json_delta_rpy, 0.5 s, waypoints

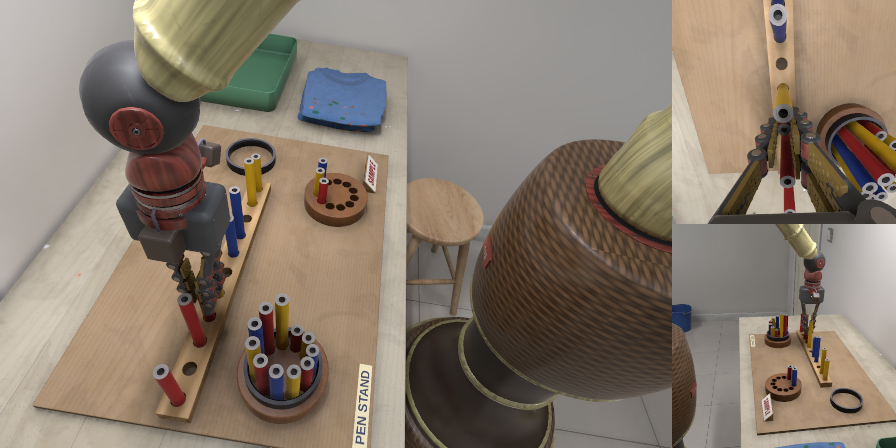R 620 277 97, -1 1 -100, -100 -9 1, 14. Camera 435 506 553, 7 -65 -75, -97 -23 10

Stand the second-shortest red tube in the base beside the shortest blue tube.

{"arm": {"position": {"x": -8.4, "y": -2.5, "z": 42.0}, "rotation": {"roll": -0.5, "pitch": 0.1, "yaw": -1.0}, "grip": 0.08}}
